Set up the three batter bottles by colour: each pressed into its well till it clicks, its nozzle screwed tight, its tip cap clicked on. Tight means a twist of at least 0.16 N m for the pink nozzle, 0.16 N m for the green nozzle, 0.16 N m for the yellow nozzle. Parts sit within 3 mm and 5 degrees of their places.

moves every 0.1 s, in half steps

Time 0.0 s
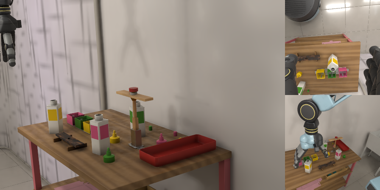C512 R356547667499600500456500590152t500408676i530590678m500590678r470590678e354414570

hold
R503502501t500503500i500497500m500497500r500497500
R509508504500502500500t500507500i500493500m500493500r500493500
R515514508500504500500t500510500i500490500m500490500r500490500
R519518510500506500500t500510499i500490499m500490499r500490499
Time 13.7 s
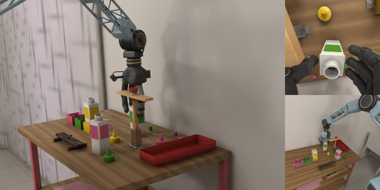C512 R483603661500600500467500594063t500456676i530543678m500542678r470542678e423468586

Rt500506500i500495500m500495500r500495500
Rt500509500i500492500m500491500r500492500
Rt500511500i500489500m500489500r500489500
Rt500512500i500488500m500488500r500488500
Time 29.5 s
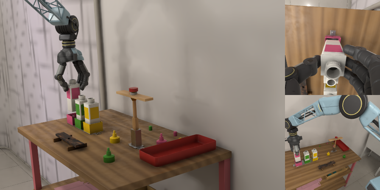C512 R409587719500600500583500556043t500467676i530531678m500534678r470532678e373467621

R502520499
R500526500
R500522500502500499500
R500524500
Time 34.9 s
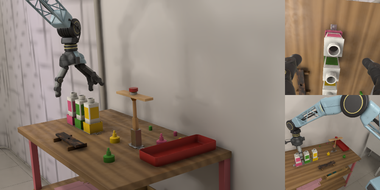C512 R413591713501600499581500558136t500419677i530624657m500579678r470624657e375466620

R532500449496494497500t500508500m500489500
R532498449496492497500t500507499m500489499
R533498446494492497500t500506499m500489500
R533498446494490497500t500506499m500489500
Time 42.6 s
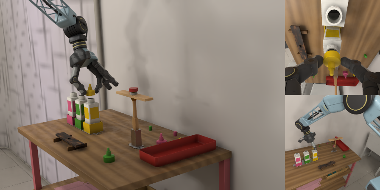C512 R433586684519594472583500556036t500468676i530608669m500527678r470611668e370460618

R502504499i500503498r500506496
R503508496
R503510496
R501508497
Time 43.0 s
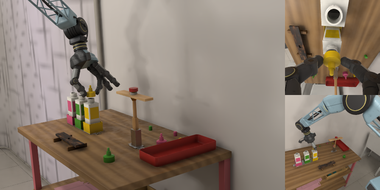C512 R434587684519594472583500556036t500468676i530610668m500528678r470616664e371461618

R500508500
R500508500r500499500
R500508500
R499506498r500498501
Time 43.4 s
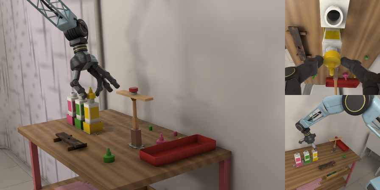C512 R434589684519594472583500556036t500468676i530610668m500528678r470615665e371462619

Rr500496503
R500502500
R500502500
R500504500
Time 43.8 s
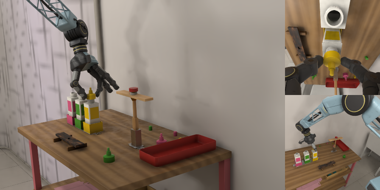C512 R434590684519594472583500556036t500468676i530610668m500528678r470611668e371462619

hold
R500504500
R500504500
R500506500
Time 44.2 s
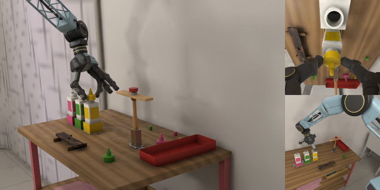C512 R434591684519594472583500556036t500468676i530610668m500528678r470611668e371463619

R500506500
R499506498
R501504497
R502504499
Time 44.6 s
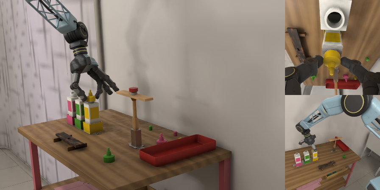C512 R434592684519594472583500556036t500468676i530610668m500527678r470611668e371463619

hold
R500502500
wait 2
Rt500502500m500497500
Rt500501500m500499500
Rt500499500m500501500
hold
Rt500499500m500501500
Rt500499500m500501500
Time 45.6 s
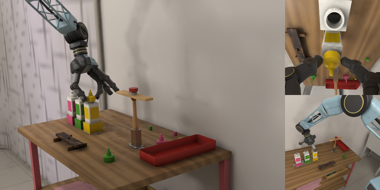C512 R434592684519594472583500556039t500466676i530610668m500528678r470611668e371463620

Rt500497500m500503500
Rt500496500
Rt500497500i500502499m500503500r500502499
Rt500499500i500508495m500503500r500507494
Rt500501500i500511492m500503500r500510492
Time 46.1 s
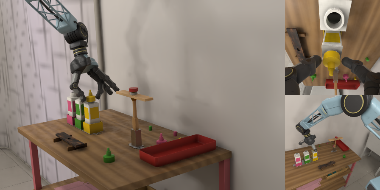C512 R434592684519594472583500556045t500463676i530613666m500532678r470613666e371463620

Ri500510492r500510492
Ri500507494r500508494
hold
Ri500503498
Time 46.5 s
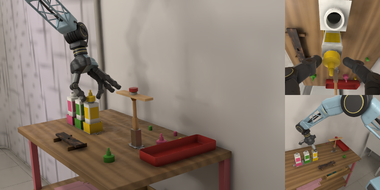C512 R434592684519594472583500556047t500464676i530623658m500534678r470624657e371463620

R500496500r500500499
R497482504
R493466508503500501500r500501499
R495466507515500510500r500503497
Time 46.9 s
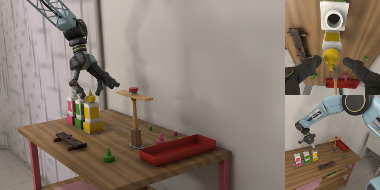C512 R432588685518595473583500556047t500464676i530625657m500534678r470621661e371462619

R498474501529500521500r500503497
R506488494539500527500r500505496
R505498493539500527500r500503497
R504504495525500518500
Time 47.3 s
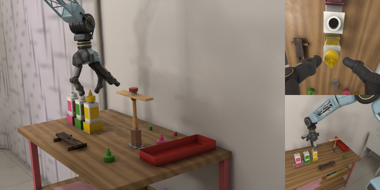C512 R433586685502600497583500556047t500464676i530625657m500534678r470621660e381451607

Rr500504496
Rr500503497
hold
hold
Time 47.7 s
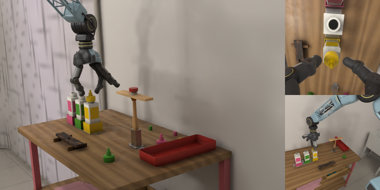C512 R433586685500600499583500556047t500464676i530625657m500534678r470619662e384450604

Rr500503497
R499500498
Rr500503497
Rr500503497
Rr500503497
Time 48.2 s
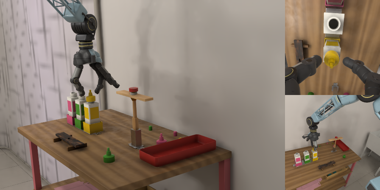C512 R433586685500600499583500556047t500464676i530625657m500534678r470617664e384450604

hold
Rr500505496
Rt500497501i500498501m500503501r500504497
Rt500484505i500491507m500516504r500497502
Rt500463505i500479514m500536504r500486509
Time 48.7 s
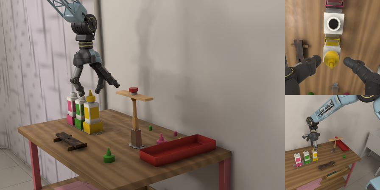C512 R433586685500600499583500556054t500460677i530621659m500538679r470618663e384450604

Rt500451500i500472517m500543501r500480512
Ri500475514m500540496r500478511
hold
Rt500487496m500513497r500491504
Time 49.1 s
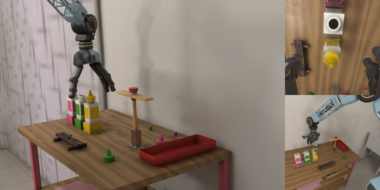C512 R433586685500600499583500556147t500415678i530593677m500586679r470594676e384450604

Rt500492497
hold
R502498499500492500500t500500499i500495501m500496500r500495501
R502498499500476500500t500505499i500492500m500492500r500492500
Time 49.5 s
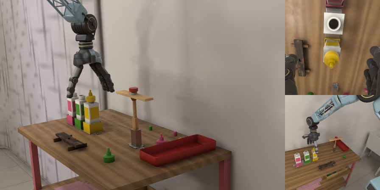C512 R433586685500600499582500558152t500409676i530590678m500590678r470590678e384450604

R502496499500458500500t500509500i500490500m500490500r500490500
R501496497500446500500t500510499i500490499m500490499r500490499
R499496498500442500500t500510500i500490500m500490500r500490500
R499498498501440502500t500508500i500489500m500489500r500490500
